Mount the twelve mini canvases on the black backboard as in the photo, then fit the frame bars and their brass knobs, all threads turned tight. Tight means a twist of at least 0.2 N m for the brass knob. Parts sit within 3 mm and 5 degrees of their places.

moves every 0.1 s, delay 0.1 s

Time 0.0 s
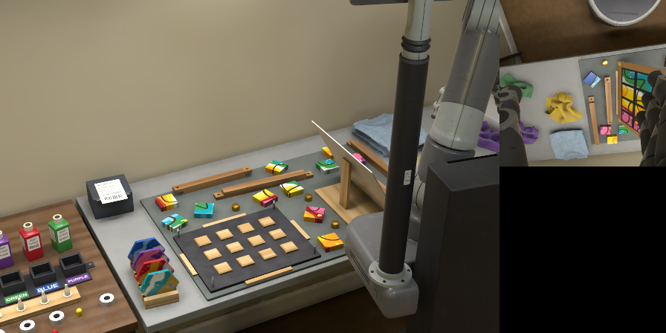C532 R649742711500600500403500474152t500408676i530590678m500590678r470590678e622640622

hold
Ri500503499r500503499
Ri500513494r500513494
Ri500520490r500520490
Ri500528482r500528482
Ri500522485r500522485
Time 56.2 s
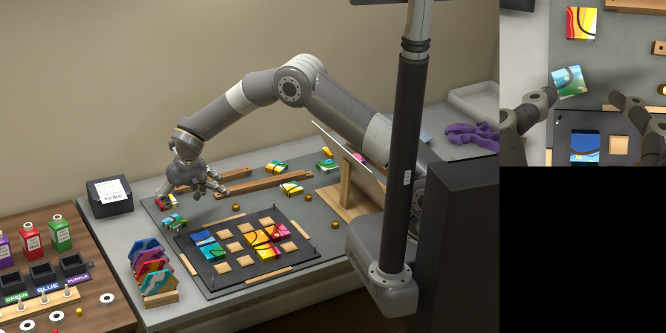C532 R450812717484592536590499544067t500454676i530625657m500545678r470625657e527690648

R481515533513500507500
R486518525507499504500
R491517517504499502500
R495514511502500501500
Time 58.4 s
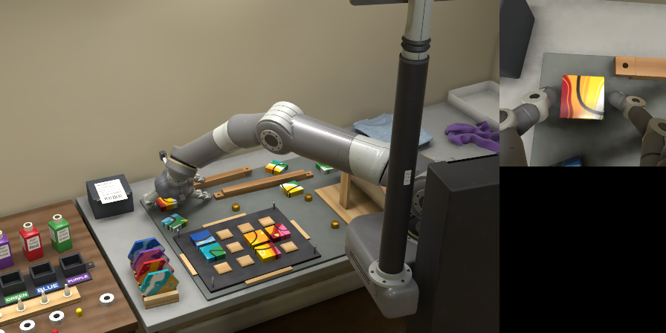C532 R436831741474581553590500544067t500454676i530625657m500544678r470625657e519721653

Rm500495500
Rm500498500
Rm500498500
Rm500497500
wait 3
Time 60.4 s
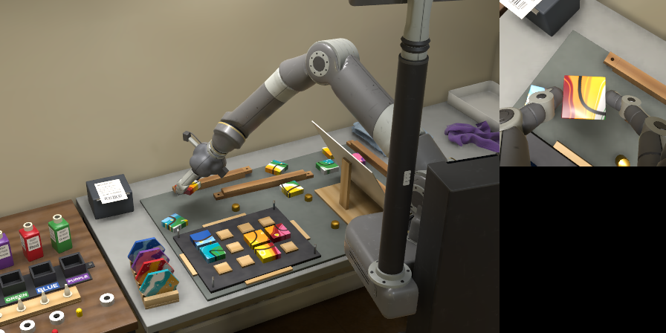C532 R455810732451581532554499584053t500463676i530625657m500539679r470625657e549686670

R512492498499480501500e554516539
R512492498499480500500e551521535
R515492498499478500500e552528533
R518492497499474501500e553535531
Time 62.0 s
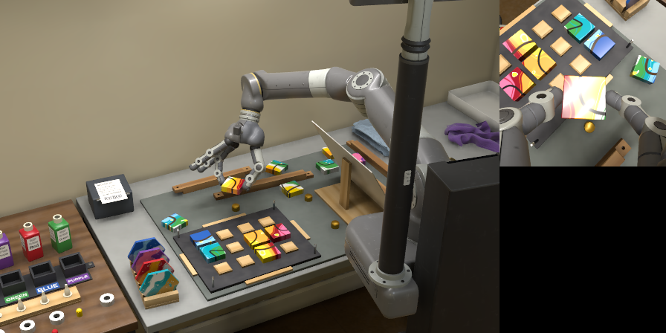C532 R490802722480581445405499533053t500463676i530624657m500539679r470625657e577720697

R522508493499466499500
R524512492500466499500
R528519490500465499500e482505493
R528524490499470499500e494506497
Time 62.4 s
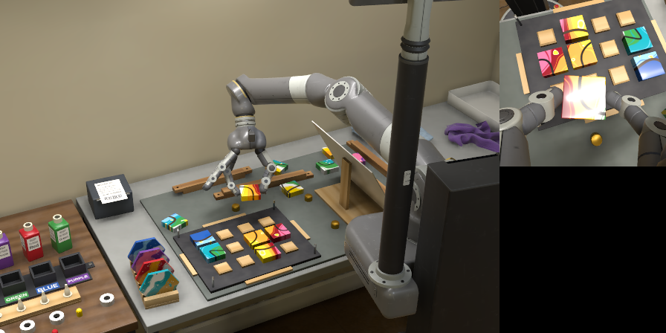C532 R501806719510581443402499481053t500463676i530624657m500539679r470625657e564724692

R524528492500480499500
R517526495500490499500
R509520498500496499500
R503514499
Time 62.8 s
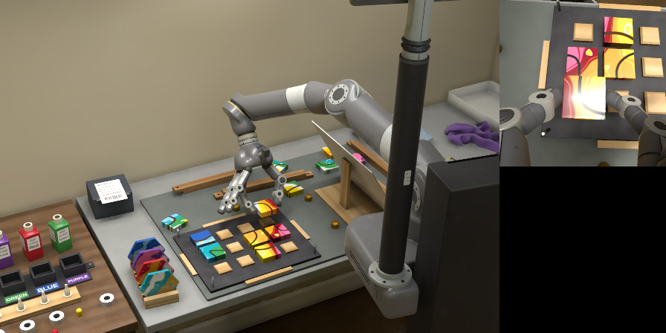C532 R511818716526581447410500456053t500463676i530624657m500539679r470625657e564726693

hold
hold
hold
hold
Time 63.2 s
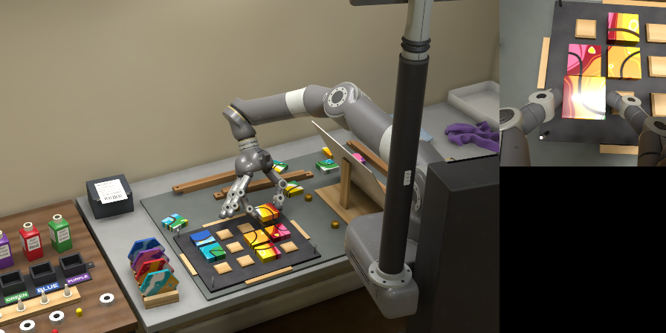C532 R511820715526581448410500456053t500463676i530624657m500539679r470625657e563728692

R500503501
R500506501
R501510501499501500500
R501512501
R500511501
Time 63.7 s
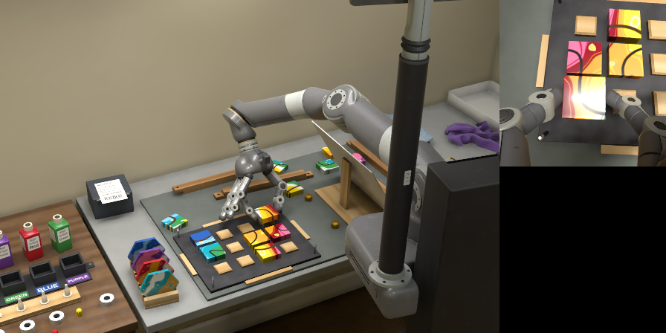C532 R511823716526581447410500456053t500463676i530624657m500539679r470625657e562730692

R500509500
R500506500
R500504500
hold
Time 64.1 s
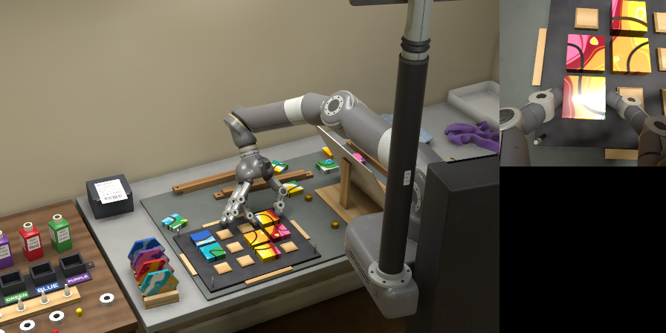C532 R511827716526580446410500457053t500463676i530624657m500539679r470625657e561733692

hold
hold
Rt500501500m500498500
R500499500t500499500m500499500
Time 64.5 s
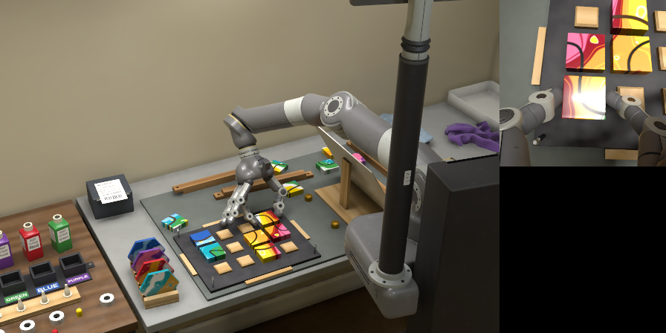C532 R511827716526580447410500456053t500463676i530624657m500539679r470625657e561734692

Rt500498500m500502500
R500498500t500497500m500503500
R500495500t500496500m500505500
R500490501t500492500m500506500
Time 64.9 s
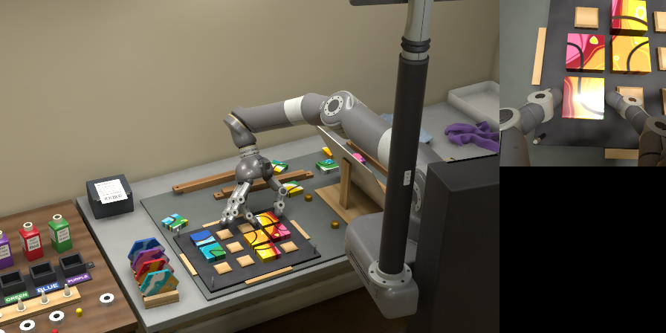C532 R511827716526581447410500456057t500461676i530624657m500541679r470625657e561733692

R500482503m500503499
R500475508500500501500
R499472518503500502500
R499474528508500504500e504486503
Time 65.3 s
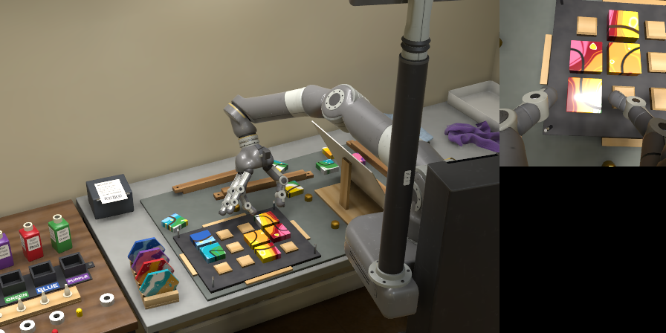C532 R511818719525581447410499456067t500454676i530624657m500545678r470625657e562729692

R498486534515499507500e521481507
R498498537522498511500e537475512
R502502536524498512500m500499500
R513502533524499513500
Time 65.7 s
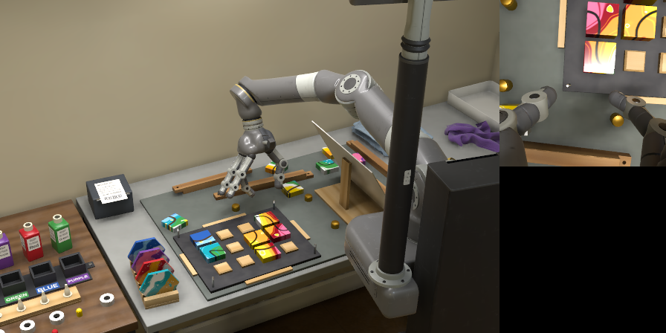C532 R510813735515594471411500455068t500454676i530624657m500545678r470625657e570720694

R521502530523499513500
R528500530516499510500
R532501531508499506500e538497503
R531504528e526505503
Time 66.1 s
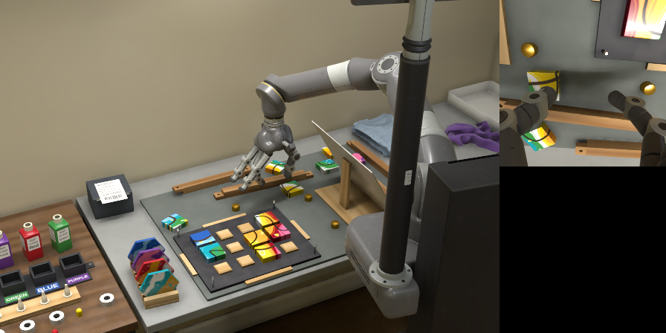C532 R519814747502600497411500453067t500454676i530624657m500544678r470625657e593709697

R527506523e515507502
R520508516501500500500
R512510509
R506507504
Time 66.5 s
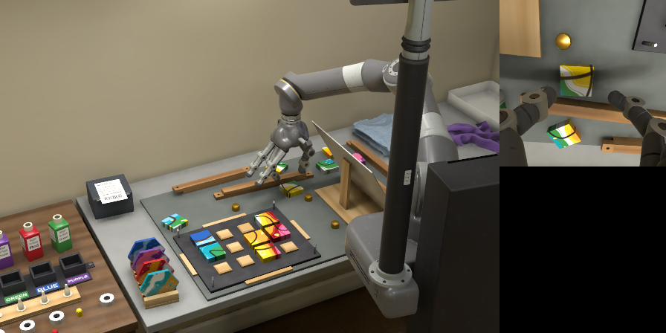C532 R531817758499600500412499453067t500454676i530624657m500544678r470625657e601712698

R502503501
hold
hold
R499505500
R499510500
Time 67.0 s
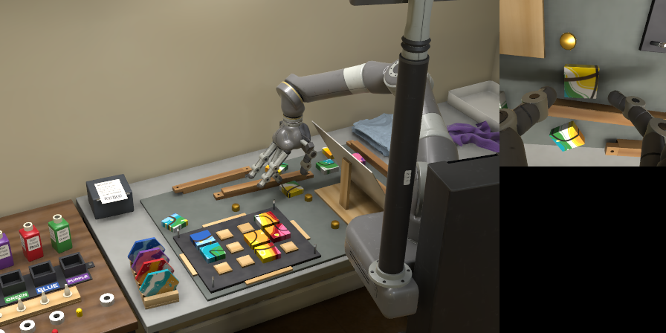C532 R532818759500600500412500453067t500454676i530624657m500544678r470625657e601713698

R500515500
R500518500
R500518500
R500516499
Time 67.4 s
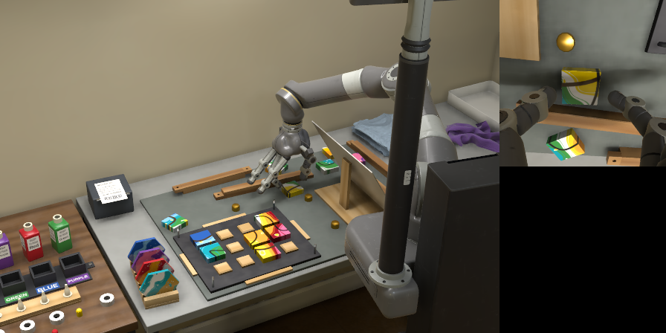C532 R532825759500600500412500453067t500454676i530624657m500544678r470625657e600716699

R500510499
R500505500
R500502500
R500501500
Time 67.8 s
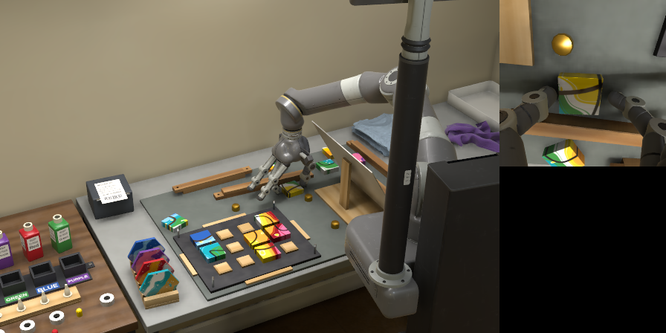C532 R532830759500600500412500453067t500454676i530624657m500544678r470625657e599719700

hold
hold
Rt500510499m500494500
hold
Rm500494500
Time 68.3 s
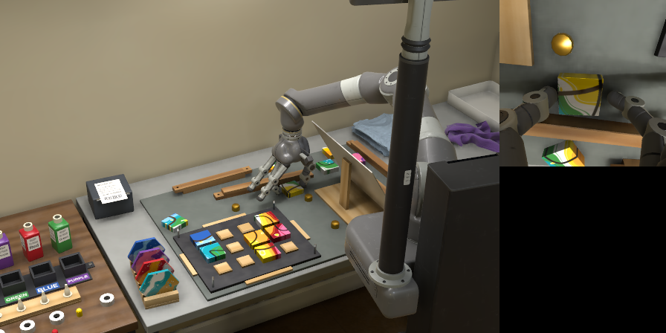C532 R532830759500600500412500453065t500455676i530624657m500543678r470625657e599719700

Rt500504500m500494500
Rt500503500m500494500
Rt500504500
Rt500506500
Rt500507500
Rt500508500
Rt500508499
hold
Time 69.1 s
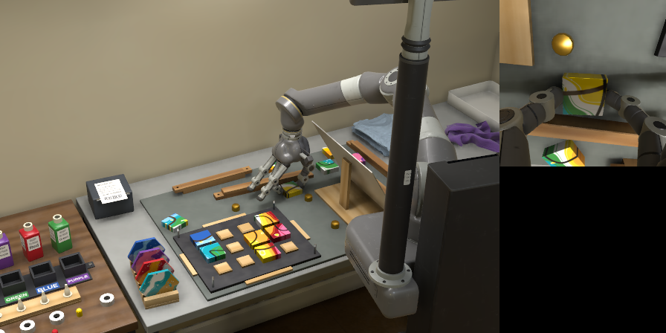C532 R532830759500600500412500453052t500463676i530624657m500538679r470625657e599719700

hold
R499493498e503498500
R498484496
R495476491
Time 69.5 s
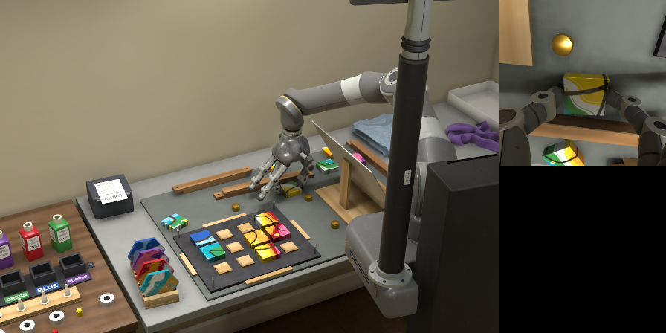C532 R531829759500600500412500453052t500465677i530624657m500540679r470625657e600719700

R490473483500498500500
R483475472500491499500
R478478462499483499500
R475482454499473500500e499482495
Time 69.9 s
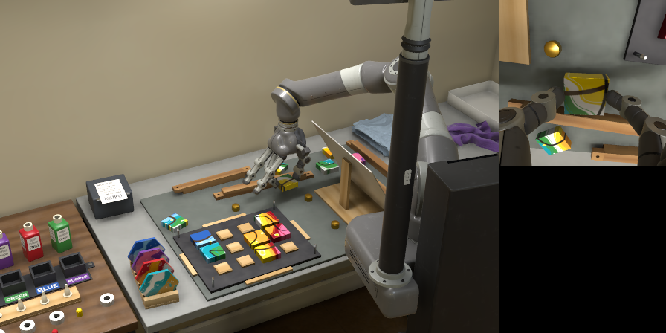C532 R527818751500600500415500447052t500465677i530624657m500540679r470625657e601710698

R475487451500466500500e499485495
R473490451499463500500e492489496
R469491451499462500500
R467491453499462500500
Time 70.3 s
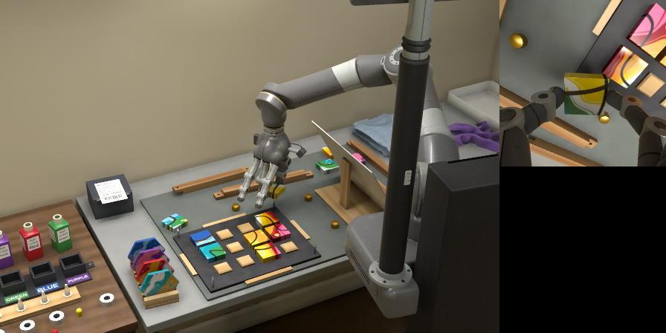C532 R515811730500600500450500413052t500465677i530624657m500540679r470625657e599702696

R466491455499462500500
R466495454499463500500e476498496
R468500453500464500500e476502497
R473506454500470500500
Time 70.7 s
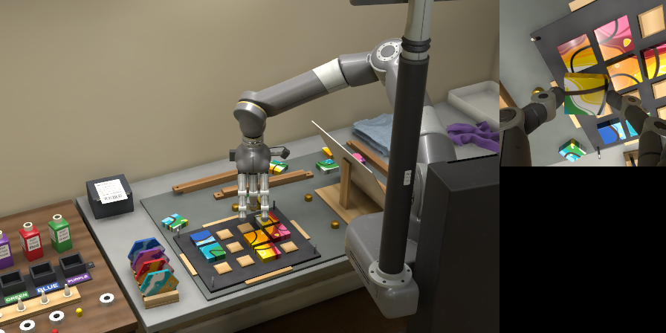C532 R502808712500600500500500400052t500465677i530624657m500540679r470625657e589699693

R478511456499478501500
R485515463499487501500
R490516472500494500500
R494515483500498500500e490511501
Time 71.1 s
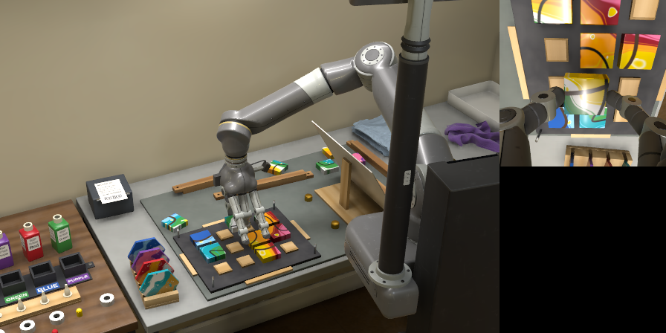C532 R490813690500600500542500409052t500465677i530624657m500540679r470625657e579700692

R497514490
R499508497
hold
hold
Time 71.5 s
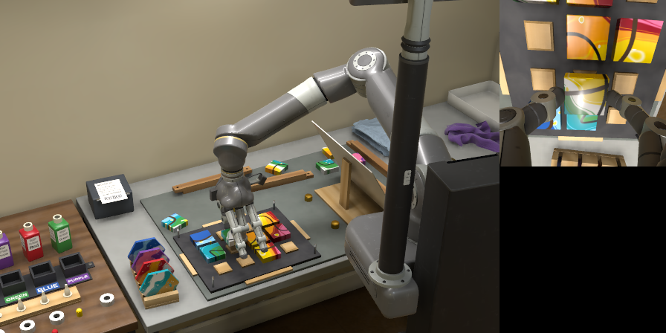C532 R488818685500600500544500410052t500465676i530624657m500540679r470625657e575704692

hold
R501503500
R501506501
R501510501499500500500
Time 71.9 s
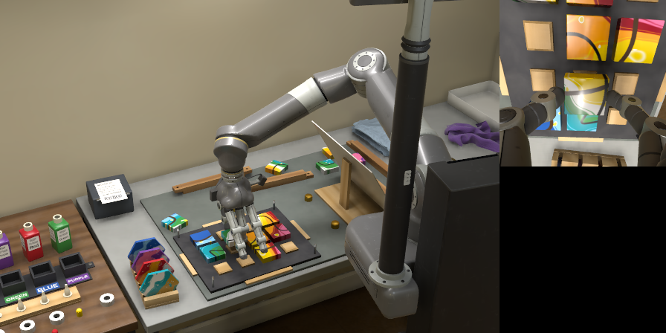C532 R488819685500600500544500410052t500465677i530624657m500540679r470625657e575704692

R501512501
R501511500
R500509500
R500506500500500501500
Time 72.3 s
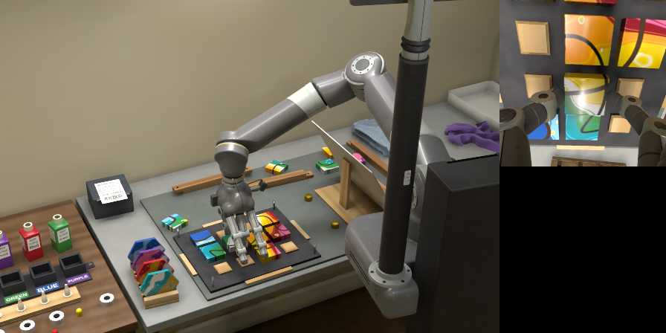C532 R488824685500600499544499410052t500465676i530624657m500540679r470625657e575707693

R500504501
hold
hold
hold
Rt500499500m500496500
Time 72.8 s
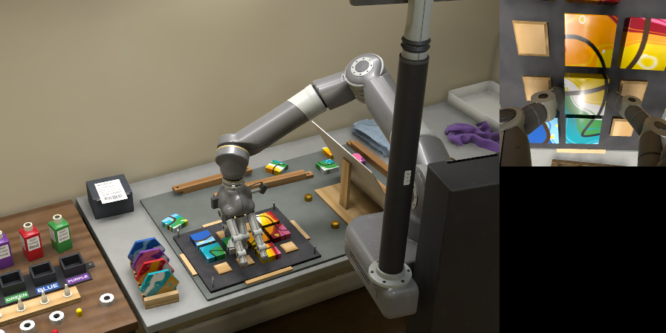C532 R488826685499600499544499410052t500465677i530624657m500540679r470625657e575709694

R501499500t500499500m500499500
Rt500498500m500501500
R500498500t500498500m500503500
R500494500t500497500m500504500
R499488500t500490499m500508499
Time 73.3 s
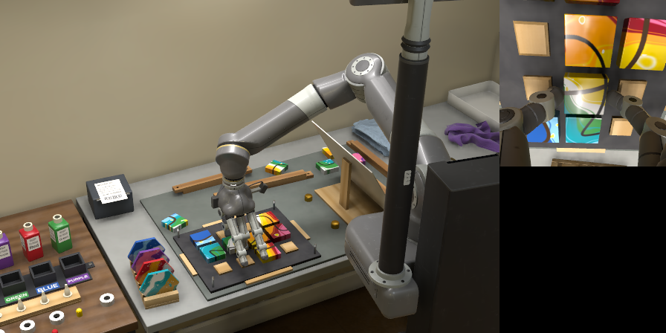C532 R488825685499600499544499410056t500463677i530624657m500542679r470625657e575708693

R498479501m500504499e503490498
R495472503499503500500m500500499e503488497
R484468510499512501500t500497500e499489496
R473469519499521503500e493494496
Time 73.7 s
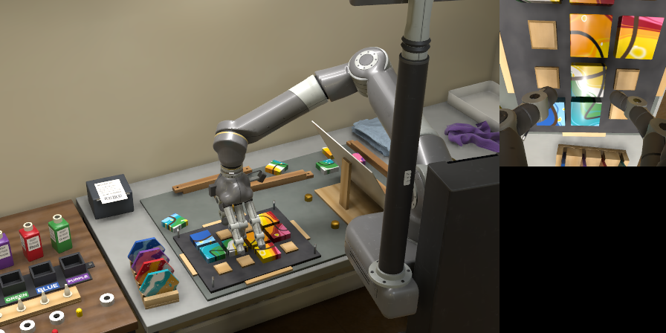C532 R487817686499600498542499409069t500454676i530624657m500546679r470625657e576704692

R464476524499531505500e488502497
R459485527500538506500e482509497
R456494528501541507500
R455502528502541507500
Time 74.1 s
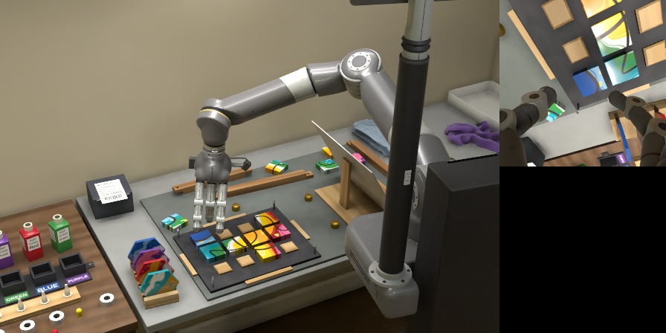C532 R469805698491600500490499401068t500453676i530624657m500545678r470625657e571704691

R457509527503538507500
R461515526504534506500e467522490
R468521521504525504500
R477524515503514502500
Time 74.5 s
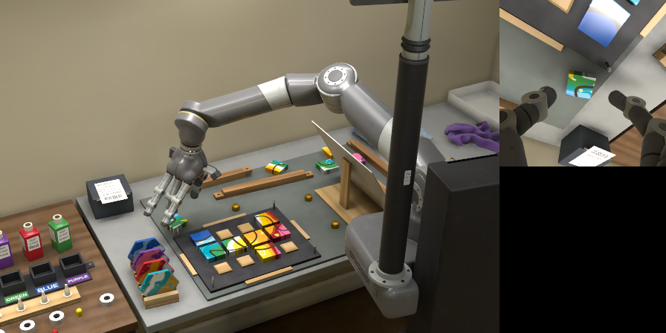C532 R451810710485598510439499421068t500453676i530624657m500545678r470625657e556712687

R486522509502506502500
R494518505
R499511503
hold
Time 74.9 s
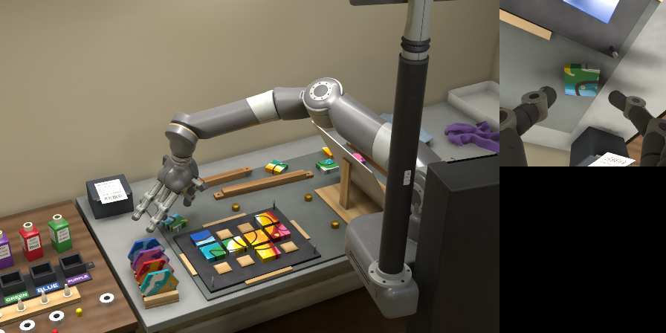C532 R446819713485598513432500427068t500453676i530624657m500545678r470625657e548720683

hold
hold
R499504500
R499510501
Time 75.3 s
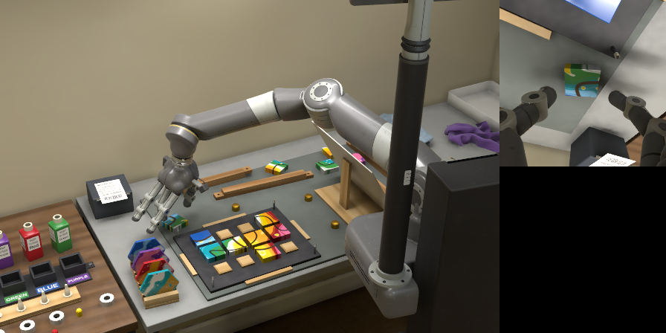C532 R446819714485598514432500427068t500453676i530624657m500545678r470625657e548721684

R498516502
R497518503
R497517503
R498515502
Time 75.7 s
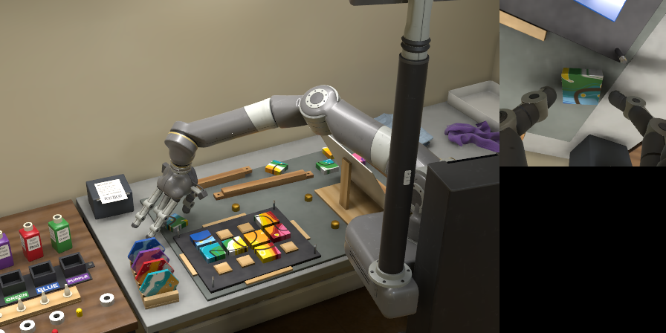C532 R445826715485598514432500427068t500453676i530624657m500545678r470625657e546725683

R499510502
R500505501
R500502500
hold
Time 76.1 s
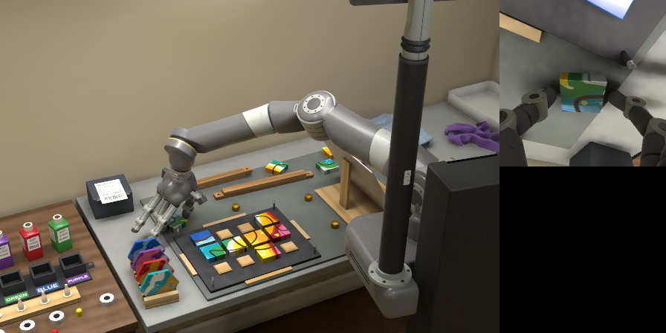C532 R444830715485598514432500427068t500453676i530624657m500545678r470625657e545728682

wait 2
Rt500510500m500493500
hold
Rm500493500
Rm500493500
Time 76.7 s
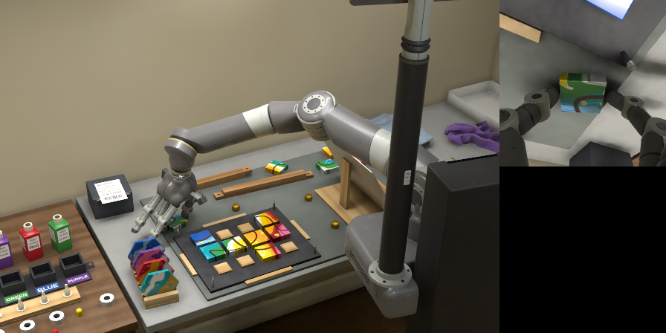C532 R444830715485598514432500427058t500459676i530624657m500540679r470625657e545728682

Rt500503500m500494500
Rt500504499m500494500
Rt500506499
Rt500507498
Rt500508498
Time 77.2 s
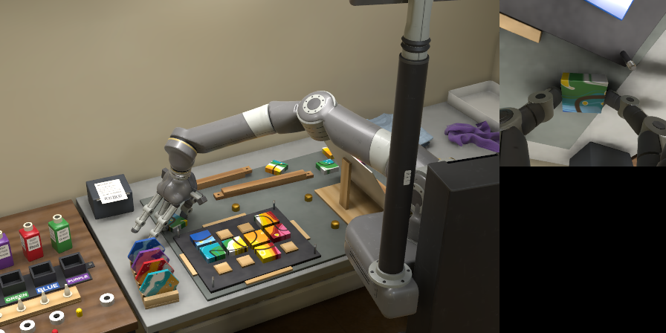C532 R444830715485598514432500427052t500462676i530624657m500537679r470625657e545728682

Rt500509497
hold
hold
R501493498
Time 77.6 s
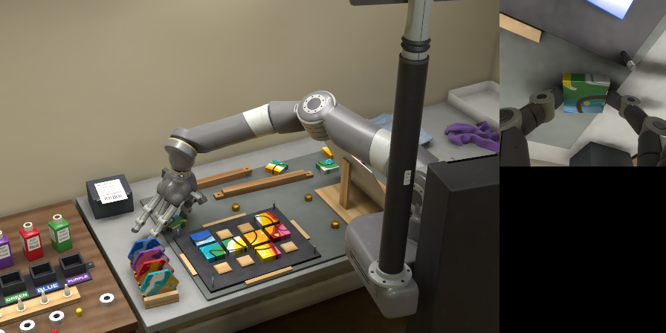C532 R444830715485598514432500427051t500464675i530624657m500539680r470625657e545728682

R503485497e506491504
R505475497500498500500e511485506
R509470497500494500500
R517469494498484501500
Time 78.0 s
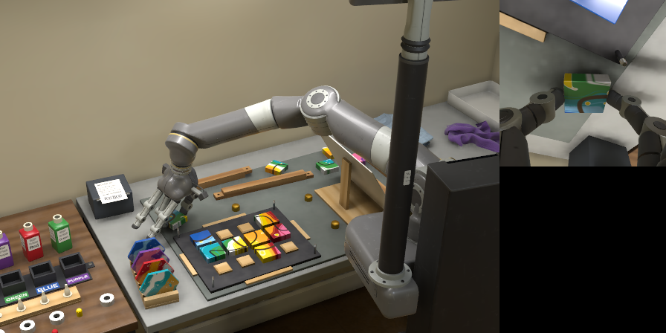C532 R445824714484598514433500426051t500465675i530624657m500540680r470625657e547724684

R526474491496473502500
R531482491495467502500e542491520
R533491490495464501500e539499517
R534496489495463500500e534503514
